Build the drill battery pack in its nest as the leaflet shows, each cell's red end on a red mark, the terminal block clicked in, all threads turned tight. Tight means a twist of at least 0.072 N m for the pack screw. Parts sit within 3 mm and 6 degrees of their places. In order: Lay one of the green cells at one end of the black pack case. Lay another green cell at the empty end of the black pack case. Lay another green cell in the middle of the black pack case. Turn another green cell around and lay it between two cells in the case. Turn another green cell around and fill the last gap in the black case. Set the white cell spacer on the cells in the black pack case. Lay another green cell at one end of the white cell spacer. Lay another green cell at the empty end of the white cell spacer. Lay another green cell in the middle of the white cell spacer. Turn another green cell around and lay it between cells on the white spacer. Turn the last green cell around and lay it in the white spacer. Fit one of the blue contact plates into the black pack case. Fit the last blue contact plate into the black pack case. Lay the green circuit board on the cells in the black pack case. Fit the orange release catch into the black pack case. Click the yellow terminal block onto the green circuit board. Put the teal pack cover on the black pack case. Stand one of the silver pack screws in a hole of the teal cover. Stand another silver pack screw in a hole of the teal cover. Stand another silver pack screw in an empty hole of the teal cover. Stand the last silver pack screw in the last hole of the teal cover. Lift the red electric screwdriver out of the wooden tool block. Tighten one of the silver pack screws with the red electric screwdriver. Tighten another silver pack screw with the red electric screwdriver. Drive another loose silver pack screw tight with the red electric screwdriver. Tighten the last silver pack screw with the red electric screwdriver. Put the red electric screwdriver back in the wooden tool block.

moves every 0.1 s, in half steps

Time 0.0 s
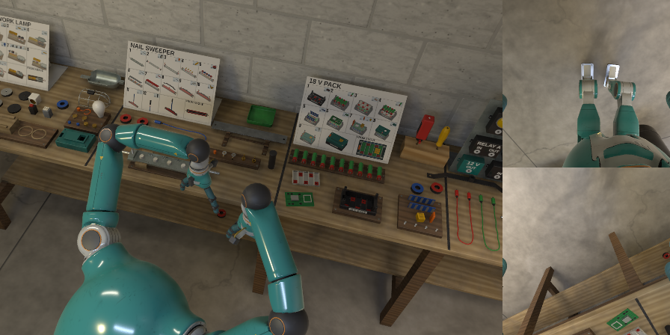C549 R515783423500600500425500566126t500425646i512574647m488574647e535757358 L475814488501600500575499434126t500575645i512426647m488426647e405771511

Rt500501500i500499500m500499500 Lt500499500i500501500m500501500
R500498500t500509500i500491500m500491500e507506507 L500498500t500491500i500509500m500509500
R500496500t500512500i500488500m500488500e518514516 L500496500t500488500i500512500m500512500
R500496500t500511500i500489500m500489500e518516516 L500496500t500489500i500511500m500511500
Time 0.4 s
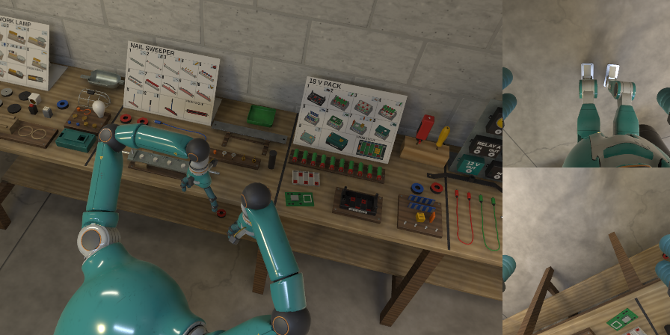C549 R515782423500600500425500566112t500435646i512564647m488564647e537758360 L475813488501600500575499434112t500565646i512436647m488436647e405771511

Rt500508499i500490499m500490499 Lt500491500i500511500m500511500
R500498500t500507500i500489500m500489500 Lt500493500i500511500m500511500
R500498500t500506500i500489500m500489500 L500498500t500494500i500511500m500511500
Rt500506500i500488500m500488500 Lt500494500i500511500m500511500
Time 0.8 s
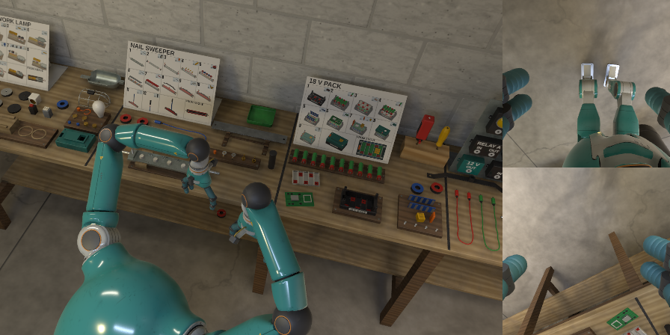C549 R515782423500600500425500566091t500443646i512551647m488551647e538759361 L475813488501600500575499434091t500557646i512448647m488448647e405771511

Rt500507500i500489500m500489500 Lt500494500i500511500m500511500
R499496499t500508500i500489500m500489500 L500496500t500493500i500511500m500511500e504504504
R497482497501500499500t500508500i500488500m500488500e503490500 L499482499501500499500t500492500i500511500m500511500e512514514
R497464494t500508500i500488500m500488500e503476500 L497464497t500491500i500512500m500512500e518512516
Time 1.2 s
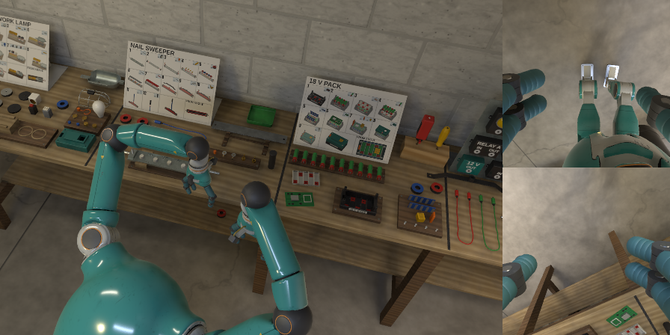C549 R514779422501600501425500566069t500452646i512538647m488538647e538758361 L474810488502600501575499434071t500549646i512461647m488461647e406772512

R497450494501500499500t500509500i500488500m500488500e497462497 L499450499501500499500t500491500i500512500m500512500e520502513
R488430486507500495500t500509500i500488500m500488500e484446485 L499442499t500491500i500512500m500512500e521494506
R481424477510500493500t500510500i500488500m500488500e475440474 L499450499t500491500i500513500m500513500e517488502
R475424471510500493500t500512500i500487500m500487500e472438469 L500460500t500489500i500506500m500506500e513486498
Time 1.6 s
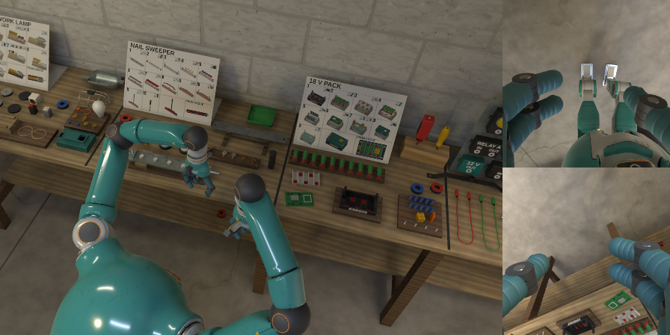C549 R511764419504600506425500566044t500463646i512524647m488524647e535748358 L474798488502600501575499434046t500538646i512475647m488475647e410771514

R478436474507500493500t500512500i500494500m500494500e475442468 L501474501t500488500i500506500m500506500e511490497
R487462485504500496500t500513500i500494500m500494500e485458475 L504494504499500501500t500487500i500504500m500504500e511504500
Rt500513500i500496500m500496500 L504506504497500503500t500497499i500502499m500502499e509514502
Rt500502499i500497499m500497499 L503508503t500488496i500510497m500510497
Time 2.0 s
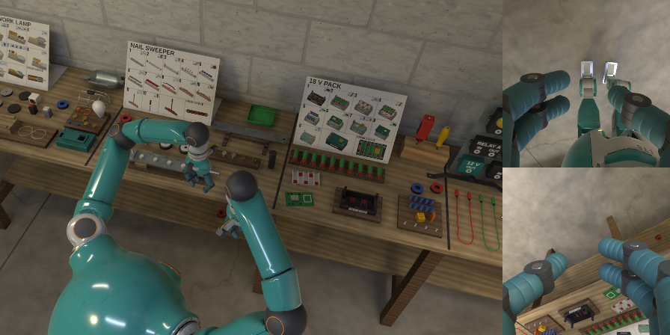C549 R509757416507599508425500566022t500478646i512517647m488517647e531738353 L475797488501600500575499434030t500527646i512479647m488479647e412771514

Rt500511496i500489497m500489497 Lt500495500i500501500m500501500
Rt500505500i500499500m500499500 Lt500488497i500508498m500508498
Rt500513496i500492497m500492497 Lt500479491i500515494m500515494
Rt500522490i500485493m500485493 Lt500470484i500523490m500523490
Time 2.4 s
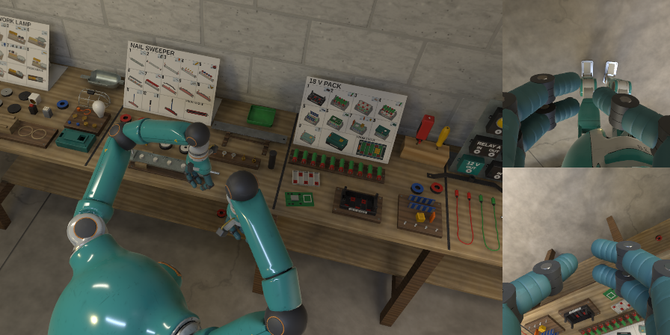C549 R509757416507599508425500566006t500487643i512511645m488511645e531739353 L475797488501600500575499434000t500509640i512491643m488491643e412771514

Rt500531481i500476487m500476487 Lt500476487
Rt500524485i500481490m500481490 Lt500488494i500509496m500509496
R500500500t500517490i500487493m500487493 Lt500491496
Rt500514492
Ri500489494m500489494 Lt500492495
Rt500481508i500515506m500515506 Lt500521508i500483506m500483506
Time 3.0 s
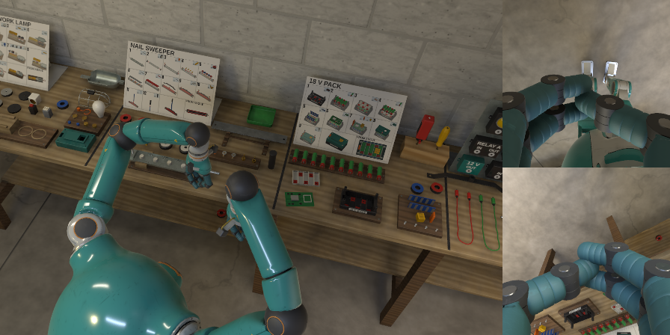C549 R509757416507599508425500566000t500501637i512502641m488502641e531739353 L475797488501600500575499434000t500500637i512496641m488496641e412771514

Lt500522508
Ri500514505m500514505 Li500484505m500484505 B501498501
Ri500507502m500507502 B503496502
Lt500503501 B506494503
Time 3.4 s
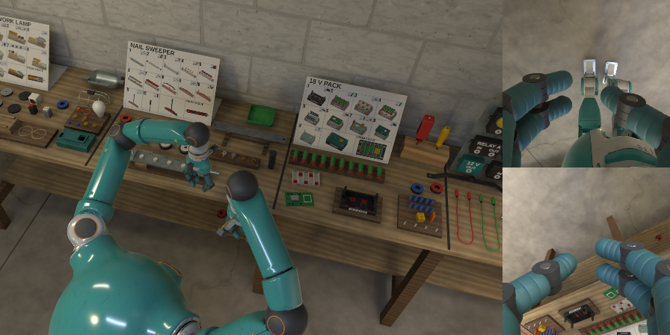C549 R509757416507599508425500566014t500484645i512515647m488515647e532739353 L475797488501600500575499434022t500520644i512481647m488481647e413771513

Li500499500m500499500 B508491504
Rt500500501 Lt500499501i500501500m500501500 B510488506
Rt500501500 Li500501500m500501500 B512486507
Ri500499500m500499500 Lt500499500 B514484508
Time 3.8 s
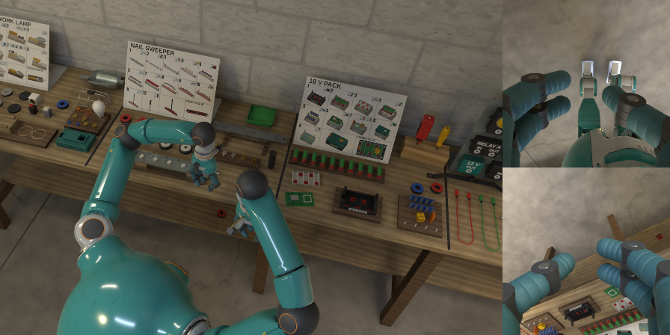C549 R516757417507599508424500565017t500482645i512516647m488516647e539739355 L480797489501600500577499436024t500521646i512480647m488480647e417771513

Rt500501500 B516482509
L501500501 B518480510
B520477511
B521475512
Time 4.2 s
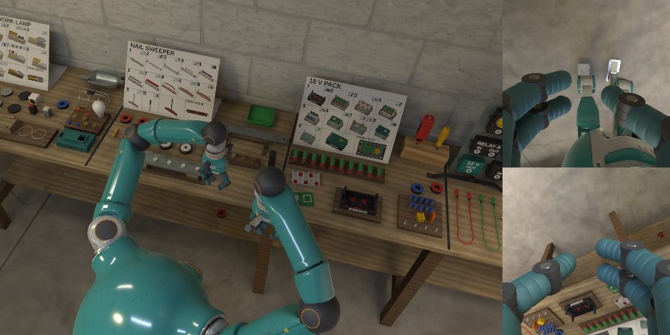C549 R525757420507599509422500563015t500483645i512516647m488516647e552739358 L487797490501600500578499438023t500521645i512480647m488480647e425771513

B523473514
B525472515
B527471515
B528469516
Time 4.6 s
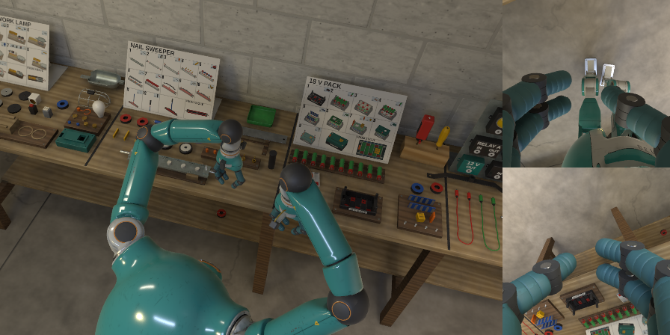C549 R541757424506599509419500559015t500483645i512516647m488516647e569739364 L500797493501600500581499441024t500521645i512480647m488480647e435771513

B529467517
B530465517
B532464517
B533463518
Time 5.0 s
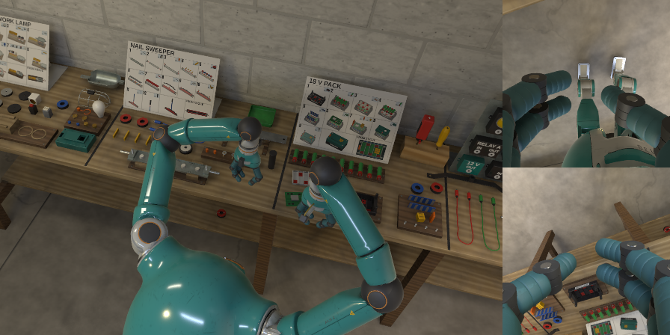C549 R559757430506599509416500555015t500483645i512516647m488516647e590739371 L514797497501600500584499446024t500521645i512480647m488480647e449771513

B533463519
B533463519
B534462520
B535461520
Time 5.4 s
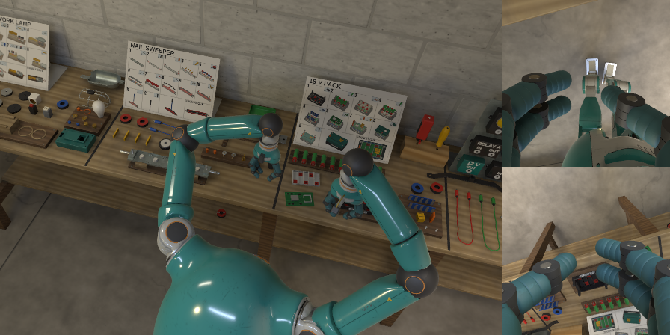C549 R578757438505599510413500550015t500483645i512516647m488516647e613739381 L530797502501600500587499451024t500521645i512480647m488480647e463771514

B535460520
B535460520
B535460520
B535461520
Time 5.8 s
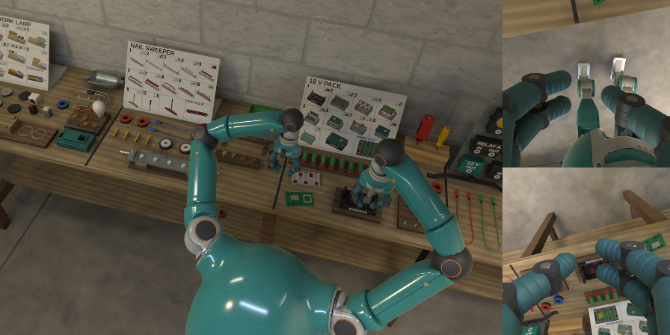C549 R596757446505599510411500545015t500483645i512516647m488516647e636739392 L544797507501600500590499455024t500521645i512480647m488480647e479771516

B535461520
B534461519
B534461519
B533463519
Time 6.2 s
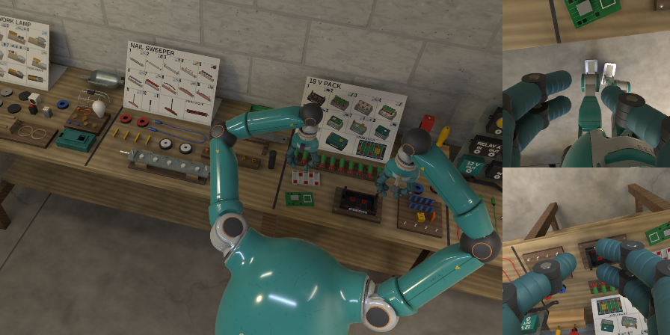C549 R617757457504599510408500539015t500483645i512516647m488516647e658739405 L561797515501600500592499462024t500521645i512480647m488480647e494771519

B532464518
B532465518
B530466517
B529467517
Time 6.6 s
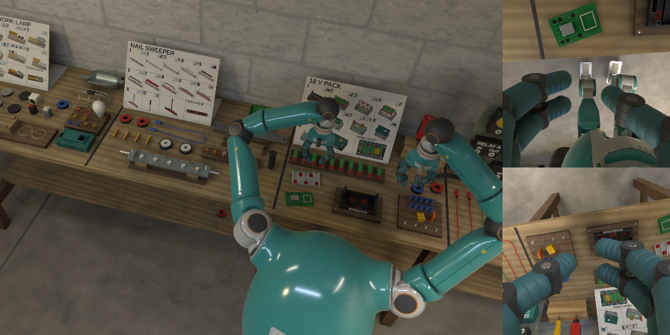C549 R631757467504599510406500535015t500483645i512516647m488516647e677739418 L573797522501600500594499466024t500521645i512480647m488480647e507771523

B528469516
B527470515
B525471514
B523473513
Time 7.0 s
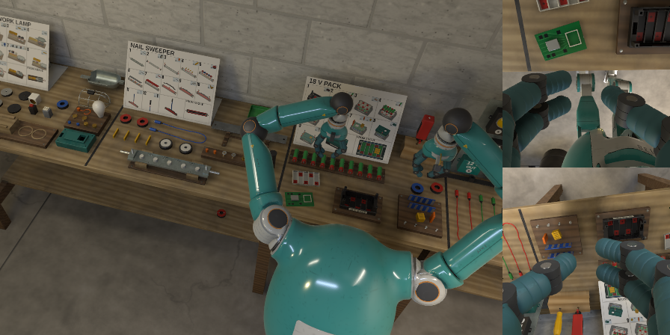C549 R645757476503599510405500530015t500483645i512516647m488516647e693739429 L585797529501600500596499470024t500521645i512480647m488480647e519771527

B521476512
B520478511
B518479511
B516481510
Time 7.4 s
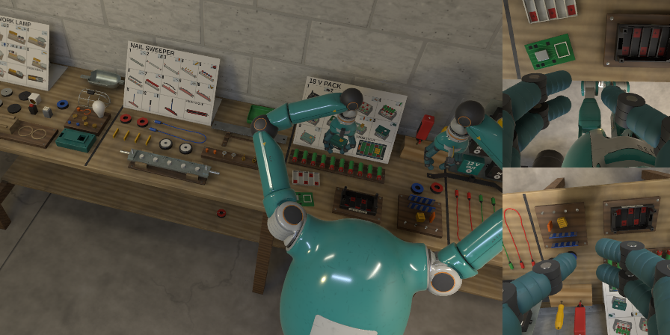C549 R657757485503599511404500526015t500483645i512516647m488516647e705739438 L594797535501600500597499474024t500521645i512480647m488480647e527771530

B514484508
B512486507
B510488506
B508491505
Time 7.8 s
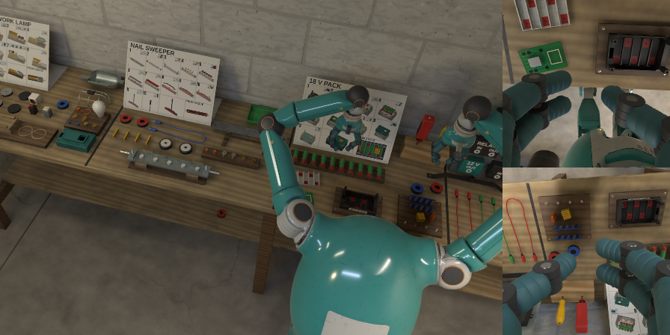C549 R663757490502599511403500524015t500483645i512516647m488516647e712739444 L599797538501600500597499477024t500521645i512480647m488480647e532771532

B506493503
B504496502
hold
hold
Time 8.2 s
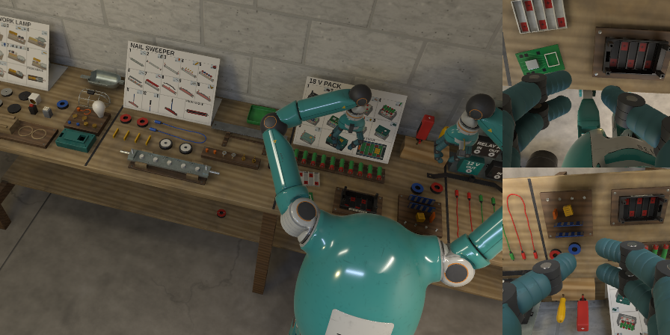C549 R665757492502599511403500523015t500483645i512516647m488516647e714739447 L601797539501600500597500477024t500521645i512480647m488480647e534771532

hold
hold
hold
hold
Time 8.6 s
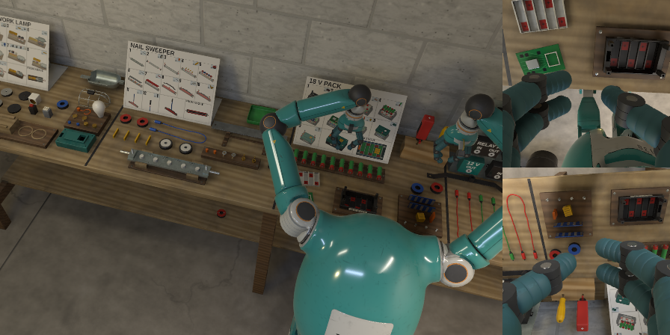C549 R665757492502599511403500524015t500483645i512516647m488516647e714739446 L601797539501600500597499477024t500521645i512480647m488480647e534771532

hold
hold
hold
R503500500
R504500501501498499500
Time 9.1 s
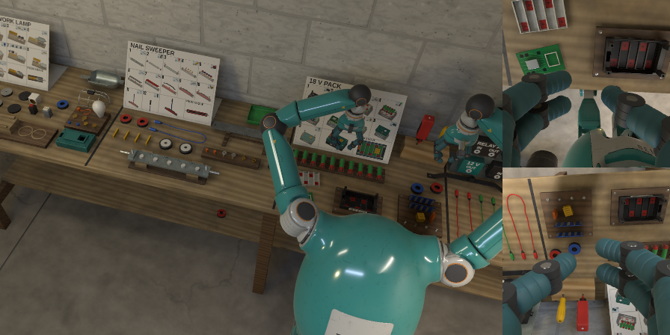C549 R665757492502599511403500523015t500483645i512516647m488516647e714739446 L601797539501600500597499477024t500521645i512480647m488480647e534771532

R509500502501494499500
R513500501503492497500e504498487
R517500502503490497500e505496483
R521498501504488496500e506498481
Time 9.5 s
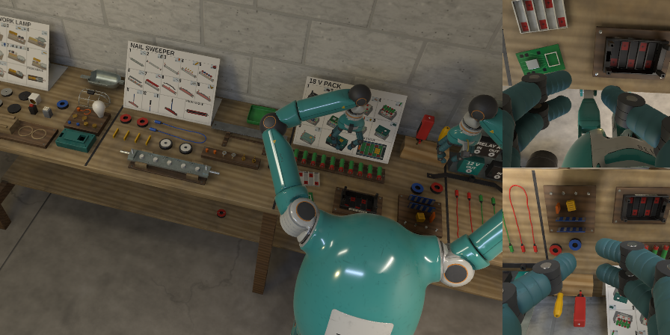C549 R668757492504599513401502517015t500483645i512516647m488516647e715739444 L601797539501600500597499477024t500521645i512480647m488480647e534771532

R526500502503486494500e506500481
R528500502503484494500e508502480
R531498502504482493500e510502477
R537500501504480493500e513502474
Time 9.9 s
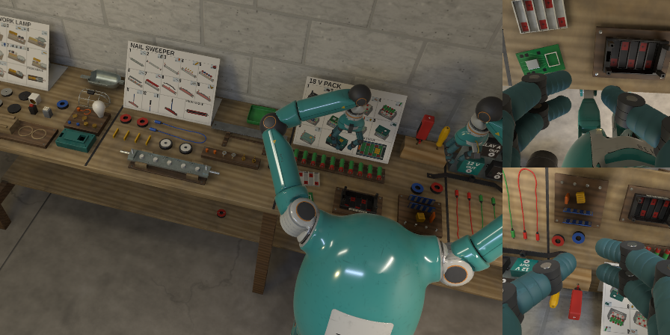C549 R675756492507598516400506504015t500483645i512516647m488516647e717739440 L601797539501600500597499477024t500521645i512480647m488480647e534771532

R541502503504478493500e514504470
R545502501504476493500e514506470
R550502499502472491500e516508468
R551504498502470491500e518510468
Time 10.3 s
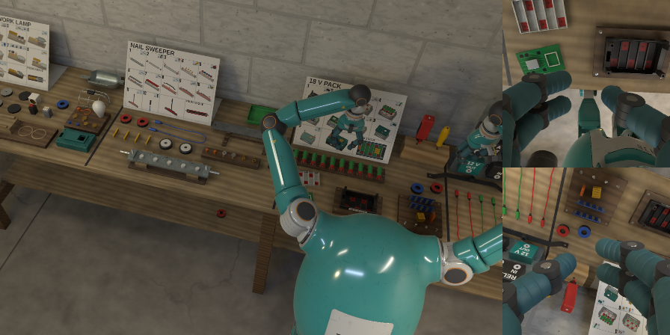C549 R686757493509598520402512485015t500483645i512516647m488516647e720740433 L601797539501600500597499477024t500521645i512480647m488480647e534771532

R554508498502470489500e518512468
R557510498501468490500e520516469
R559512498501464490500e521518468
R561516496498460490500e523520469
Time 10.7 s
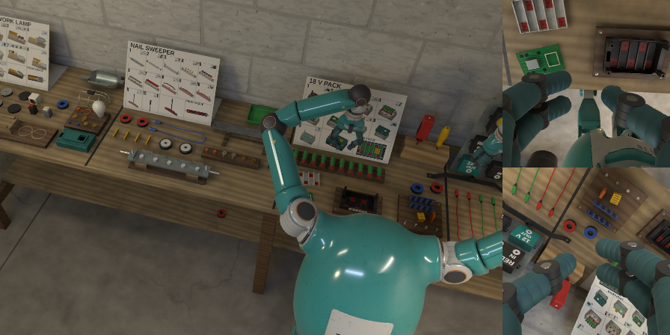C549 R698759492510597523410519461015t500483645i512516647m488516647e725744426 L601797539501600500597499477024t500521645i512480647m488480647e534771532

R559520495498458490500e523524472
R558524496498456490500e524528474
R559528498498454490500e524530476
R557532498495450490500e525530479
